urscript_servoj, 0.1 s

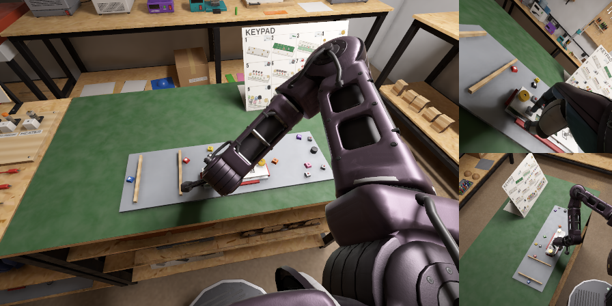R joints 99 35 -132 134 36 -81 131, 411 -121 56, 1 0 -100, 96 -30 1, 9, tips 13 24 104, 13 54 105, 5 36 59, -8 33 53, -18 33 48. Torso joints 723. Base. Head -24 52. Camera 120 -32 557, 57 -25 -78, -40 -92 0
servoj([1.7328, 0.6072, -2.3044, 2.3439, 0.6283, -1.4212, 2.2924])
rq_move(228)
set_thumb([0.013, 0.024, 0.104])
set_index([0.013, 0.054, 0.105])
set_middle([0.005, 0.036, 0.059])
set_ring([-0.008, 0.033, 0.053])
set_little([-0.018, 0.033, 0.048])
set_torso([0.723])
set_base([0.000, 0.000, 0.0000])
set_head([-0.4124, 0.9004])

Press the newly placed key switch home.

servoj([1.7143, 0.5977, -2.3352, 2.3236, 0.6010, -1.4001, 2.3099])
rq_move(227)
set_middle([0.005, 0.036, 0.061])
set_ring([-0.008, 0.033, 0.054])
set_little([-0.018, 0.033, 0.049])
set_base([0.000, 0.000, 0.0001])
set_head([-0.4099, 0.9005])
